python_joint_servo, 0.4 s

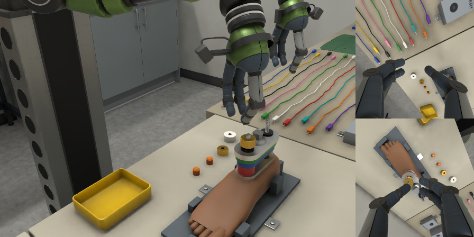R joints -25 21 78 -32 -79 -122, 595 -33 196, -4 2 -100, -85 53 5, 17, tips 0 -17 145, 12 17 147, -12 16 146. L joints 13 4 100 29 -75 134, 537 272 191, 0 0 -100, 84 -54 0, 40, tips 0 29 145, 12 -28 147, -12 -28 146. Torso joints 843. Base. Camera 865 -500 464, -60 65 -47, 75 66 -4
right.servo_j([-0.445, 0.360, 1.367, -0.553, -1.373, -2.130])
right.gripper.move(0.017)
right.move_thumb(0.000, -0.017, 0.145)
right.move_index(0.012, 0.017, 0.147)
right.move_middle(-0.012, 0.016, 0.146)
left.servo_j([0.223, 0.064, 1.739, 0.498, -1.302, 2.335])
left.gripper.move(0.040)
left.move_thumb(0.000, 0.029, 0.145)
left.move_index(0.012, -0.028, 0.147)
left.move_middle(-0.012, -0.028, 0.146)
torso.move(0.843)
base.move(0.000, 0.000, 0.000)

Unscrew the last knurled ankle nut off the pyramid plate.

right.servo_j([-0.425, 0.402, 1.280, -0.548, -1.309, -2.132])
right.move_thumb(0.000, -0.018, 0.145)
right.move_middle(-0.012, 0.017, 0.146)
left.servo_j([0.223, 0.063, 1.741, 0.498, -1.303, 2.335])
left.gripper.move(0.041)
left.move_index(0.012, -0.029, 0.146)
left.move_middle(-0.012, -0.029, 0.146)
